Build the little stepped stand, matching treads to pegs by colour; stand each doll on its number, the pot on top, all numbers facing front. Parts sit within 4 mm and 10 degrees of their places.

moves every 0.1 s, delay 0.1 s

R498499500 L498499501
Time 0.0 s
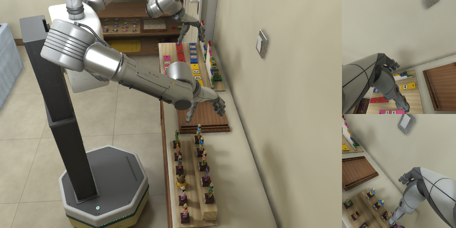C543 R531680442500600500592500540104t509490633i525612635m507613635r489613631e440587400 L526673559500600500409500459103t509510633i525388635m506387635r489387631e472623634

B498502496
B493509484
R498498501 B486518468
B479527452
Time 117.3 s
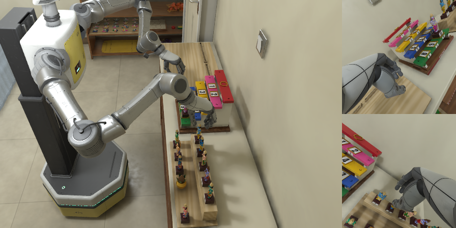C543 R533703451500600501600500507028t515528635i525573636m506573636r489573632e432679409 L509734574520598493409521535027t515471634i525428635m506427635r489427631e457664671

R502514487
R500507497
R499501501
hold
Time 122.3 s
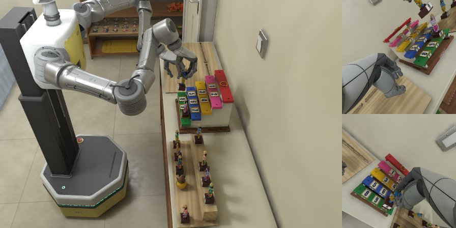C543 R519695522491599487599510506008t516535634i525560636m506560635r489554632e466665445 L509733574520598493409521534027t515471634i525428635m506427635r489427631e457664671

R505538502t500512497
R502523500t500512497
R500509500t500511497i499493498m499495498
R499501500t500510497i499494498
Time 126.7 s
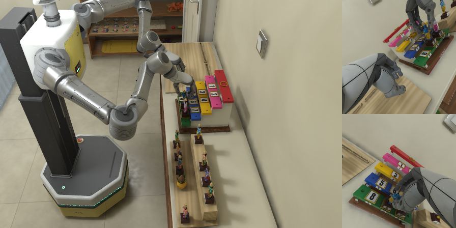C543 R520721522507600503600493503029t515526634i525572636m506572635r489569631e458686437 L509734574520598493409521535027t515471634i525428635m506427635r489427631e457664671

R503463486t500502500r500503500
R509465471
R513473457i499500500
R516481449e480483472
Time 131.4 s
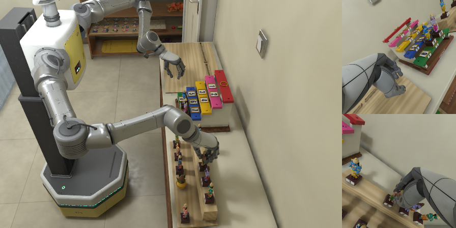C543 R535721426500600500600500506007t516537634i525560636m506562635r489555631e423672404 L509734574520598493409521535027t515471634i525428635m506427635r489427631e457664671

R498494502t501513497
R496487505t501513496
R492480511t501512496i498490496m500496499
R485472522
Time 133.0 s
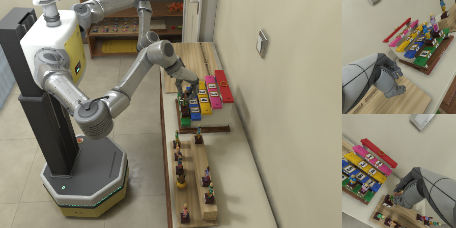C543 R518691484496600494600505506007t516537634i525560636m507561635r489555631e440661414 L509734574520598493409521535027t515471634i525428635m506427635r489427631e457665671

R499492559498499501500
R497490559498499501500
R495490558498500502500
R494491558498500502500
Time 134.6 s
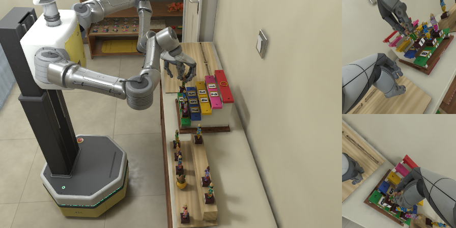C543 R520712540491599487599510506007t516537634i525560636m507561635r489555631e472670460 L509734574520598493409521535027t515471634i525428635m506427635r489427631e457664671

hold
hold
R499499498
R499499497
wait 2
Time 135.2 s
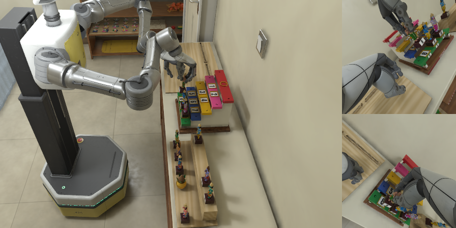C543 R520712539491599487599510506007t516537634i525560636m507561635r489555631e472670459 L509734574520598493409521535027t515471634i525428635m506427635r489427631e457664671

R499499499
hold
R499502499499501499500
R499509499498503498500
R499516499498505497500
R499522499
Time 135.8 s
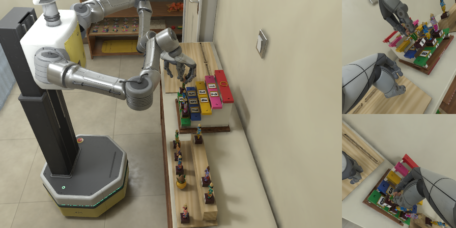C543 R520714539492599485599509504007t516537634i525560636m507561635r489555631e472671460 L509734574520598493409521535027t515471634i525428635m506427635r489427631e457664671

R499522499
R499515499500501499500
R500507501
R502502504
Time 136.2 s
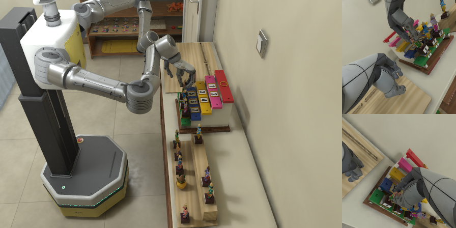C543 R520722539493599485600507501007t516537634i525560636m507561635r489555631e472676460 L509734574520598493409521535027t515471634i525428635m506427635r489427631e457664671

R502500503502500499500
R497500498505499496500
R492500491508500493500
R491501489510500491500
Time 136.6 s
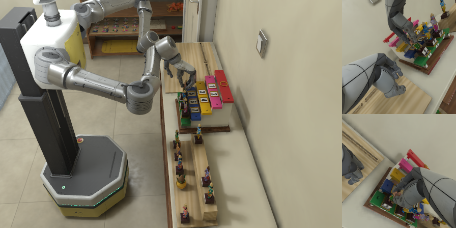C543 R521723540495599488600505501007t516537634i525560636m507561635r489555631e471678460 L509734575520598492409521534027t515471634i525428635m506427635r489427631e457664671

R493501491509500493500e490511479
R496501495505500496500e494506488
Re498501496
hold
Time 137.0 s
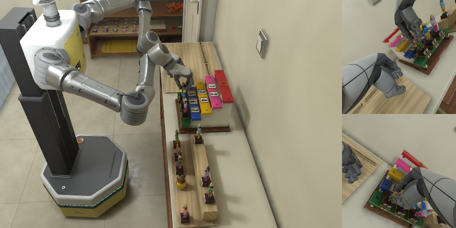C543 R519724537505600499600495501007t516537634i525560636m507561635r489555631e467682451 L509734574520598493409521535027t515471634i525428635m506427635r489427631e457664671

R499499500
hold
Rt501510497m500498499
Rt500504499i499496499m500499500
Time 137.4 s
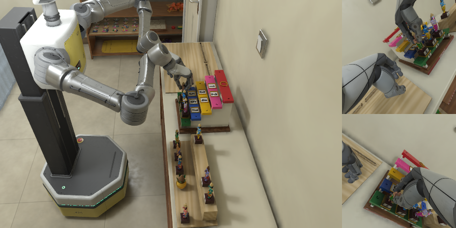C543 R519724537505600499600495501007t516537634i525560636m507561635r489555631e467682451 L509734574520598493409521535027t515471634i525428635m506427635r489427631e457664671

R499498500t500499500i500501500m500501500
Rr500501500
Ri500501500m500501500r500502500
Rt500499500i500501500m500501500
Rt500498500i500502500m500503500r500503500
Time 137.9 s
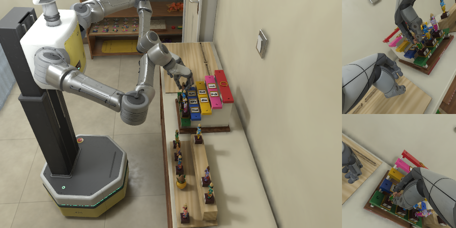C543 R519723537505600499600495501011t516535634i525562636m507563636r489556631e467682451 L509734574520598493409521535027t515471634i525428635m506427635r489427631e457664671

Rt499495500i500507500m500506500r500507500
R499498499t499493500i500511500m500509500r500511500
R499491499r500509499
R499480499t500498500r500510500
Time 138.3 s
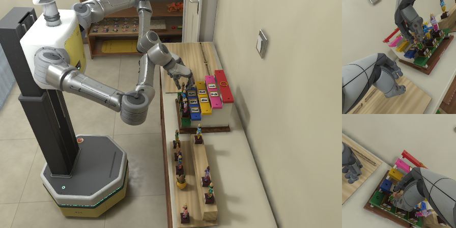C543 R519723537505600499600495501024t515529635i525570636m507570636r489565631e467682451 L509734574520598493409521535027t515471634i525428635m506427635r489427631e457664671

R498469497
R498462494
R496462480500499501500
R495465464e487477469
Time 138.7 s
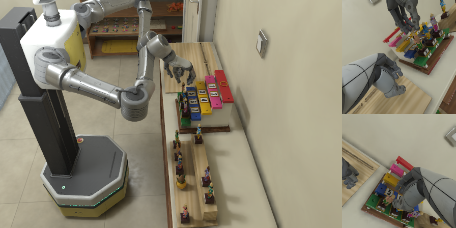C543 R518710536505600499600495501028t515528634i525573636m507572636r489573631e468676450 L509734574520598493409521535027t515471634i525428635m506427635r489427631e457664671

R494472451500499501500e479479458
R493480446500499501500
R493490444500498502500
R493496443500498502500
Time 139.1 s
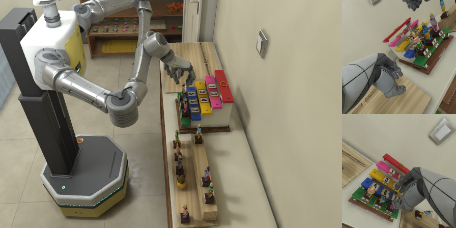C543 R516700516504600499600496503028t515529634i525573636m507572636r489573631e460668435 L509734574520598493409521535027t515471634i525428635m506427635r489427631e457665671

R493506444500498502500
R493514445e460500461
R494521447500499501500
R494524448500499501500
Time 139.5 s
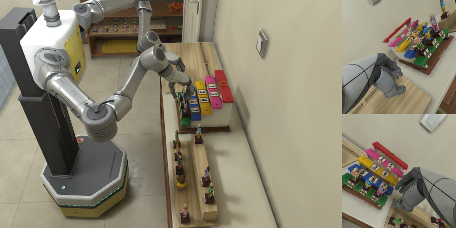C543 R513704493502600499600498505028t515529634i525573636m507572636r489573631e443667417 L509733574520598493409521535027t515471634i525428635m506427635r489427631e457665671

R493529451500499501500
R494532455500499501500
R495534465500499501500
R497534477
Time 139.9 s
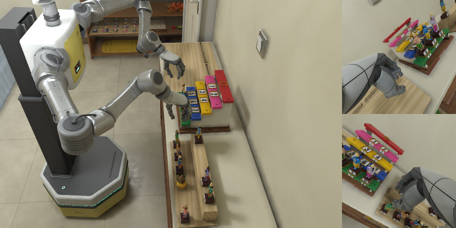C543 R510717473500600500600500507028t515529634i525573636m507572636r489573631e426669405 L509734574520598493409521535027t515471634i525428635m506427635r489427631e457664671

R498525489
R498513497
hold
R499500501
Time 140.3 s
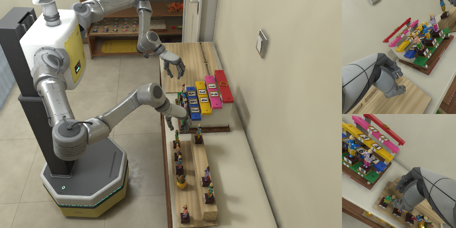C543 R510726469500600500600500507028t515529634i525573636m507572636r489573631e421672403 L509734574520598493409521535027t515471634i525428635m506427635r489427631e457664671

hold
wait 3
R499498501
R499498502
hold
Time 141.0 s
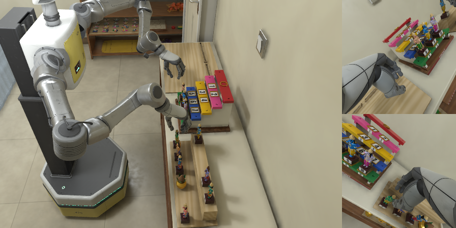C543 R510726469500600500600500507028t515529634i525573636m507572636r489573631e421673403 L509734574520598493409521535027t515471634i525428635m506427635r489427631e457664671

R499499502
hold
hold
R499509500
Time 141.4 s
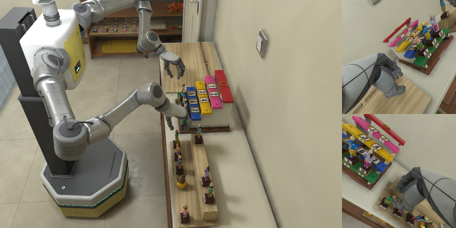C543 R510726469500600500600500507028t515529634i525573636m507572636r489573631e422673403 L509734574520598493409521535027t515471634i525428635m506427635r489427631e457664671

R499519500t501503500i500496500m500498500r500499500e501510501
R499526500t501506500i500493500m500494500r500495500e502513502
R499526500t501506500i500493500
R499517501t501505500i500493500m500494500r500495500
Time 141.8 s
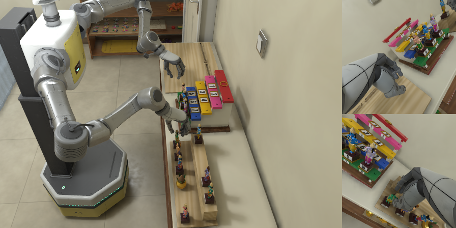C543 R510732469500600500600500507022t515531634i525570636m507570636r489571631e422676403 L509734574520598493409521535027t515471634i525428635m506427635r489427631e457665671

R499507501t501505500i500493500m500494500r500495500
R499501500t501505500i500493500m500494500r500495500
Rt501505500i500492499m500494499r500495500
Rt500502499i499496498m500499499r500495500
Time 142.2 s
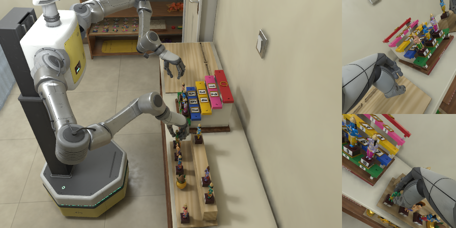C543 R510737469500600500600500507009t516537635i525562637m507563636r489565631e422679403 L509734574520598493409521535027t515471634i525428635m506427635r489427631e457665671

Rt501507498i499495498m500498499r500493500
Rt501513495i498494497m499497498r500493500
Rt502515495i499492497
Rt501514495m500496498
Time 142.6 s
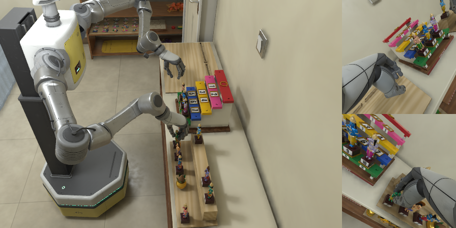C543 R510737469500600500600500507007t516537634i525560636m507562636r489557631e422679403 L509734574520598493409521535027t515471634i525428635m506427635r489427631e457665671

Rt501513496m500495498
R499497501t501513496i498492497
R498493501t501513496
R497483503t501513496
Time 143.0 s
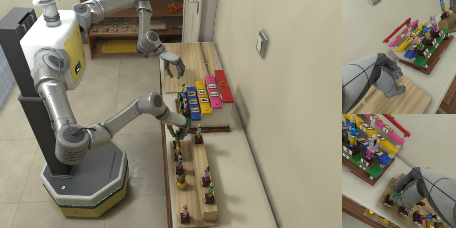C543 R510737469500600500600500507006t517538634i526560636m506562635r489555631e422679403 L509734574520598493409521535027t515471634i525428635m506427635r489427631e457665671

R496473506499500500500t501513496
R492461514498500501500t501513496
R491453523497500502500t501513496
R501450528497500503500t501513496
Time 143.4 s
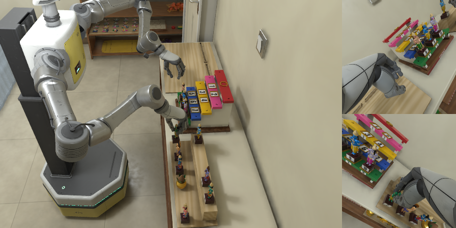C543 R508727472500600499600500507006t517538634i525560636m506562635r489555631e423674404 L509734574520598493409521535027t515471634i525428635m506427635r489427631e457665671

R515452530496500503500t501513496
R528456528496500503500t501513496
R535461527496499503500t501513496e545483535 Le501501500
R539464526496499502500t501513496e543483538
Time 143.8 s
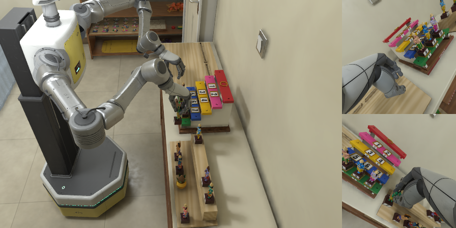C543 R514708482496600494600505507006t517538634i525560636m506562636r489555631e437667412 L509734574520598493409521534027t515471634i525428635m506427635r489427631e457665671

R540467527496500501500t501513496e541483541
R538473530496500501500t501513496e539488544
R532479534497500501500t501513496
R516496536498500501500t501513496
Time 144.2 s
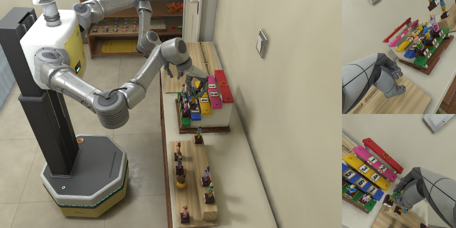C543 R530695493492599488599509507006t517538634i525560636m506562636r489555631e454660428 L509734574520598493409521534027t515471634i525428635m506427635r489427631e457665671

R501511536t501513496
R494523527499500499500t501513496
R495525516t501513496
R497518506t500513496
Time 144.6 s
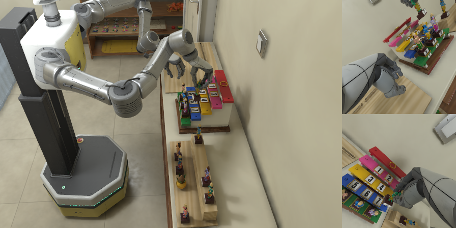C543 R534698507490599486599511507006t517538634i525560636m506562636r489555631e463661439 L509734574520598493409521535027t515471634i525428635m506427635r489427631e457665671

R499509502t500513496
Rt500513496
Rt500513496
Rt500513496
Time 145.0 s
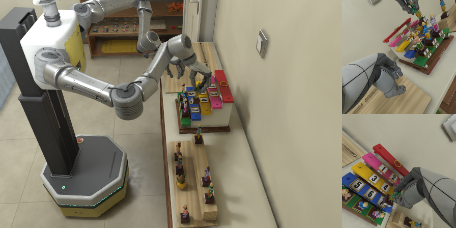C543 R534703509491599486599510507006t517538634i525560636m506562636r489555631e463665440 L509734574520598493409521535027t515471634i525428635m506427635r489427631e457665671

Rt500513496
Rt500513496
Rt500513496
R499499499t500513496
R498499498t500513496
Rt500513496
Rt500513496
Rt500513496
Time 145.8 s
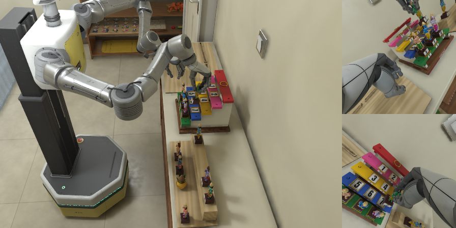C543 R534703509491599486599510507006t517538634i525560636m506562636r489555631e463665440 L509734574520598493409521535027t515471634i525428635m506427635r489427631e457665671

Rt500513496
R499500500500502500500t500513496
R499503500499504499500t500513496
R499508500499505499500t500513496
R498515499499505499500t500513496
